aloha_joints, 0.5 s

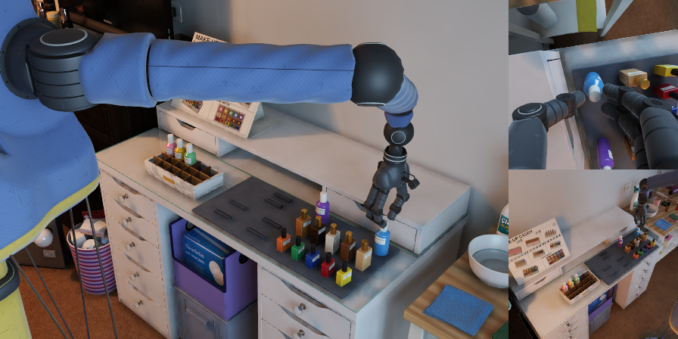R joints 93 61 -122 80 -62 7 -48, 734 -654 137, -3 2 -100, -92 38 4, 24, tips 0 -24 177, 15 23 178, -15 23 178. Torso joints 838. Base. Camera -639 -1132 1136, 71 48 -51, 55 -83 -1
[1.615, 1.069, -2.130, 1.393, -1.086, 0.129, -0.835, 0.16, 0.000, -0.024, 0.177, 0.015, 0.023, 0.178, -0.015, 0.023, 0.178, 0.838, 0.000, 0.000, 0.000]

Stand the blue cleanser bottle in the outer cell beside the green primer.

[1.582, 1.060, -2.126, 1.378, -1.055, 0.122, -0.836, 0.16, 0.000, -0.025, 0.177, 0.015, 0.023, 0.178, -0.015, 0.023, 0.178, 0.838, 0.000, 0.000, 0.000]
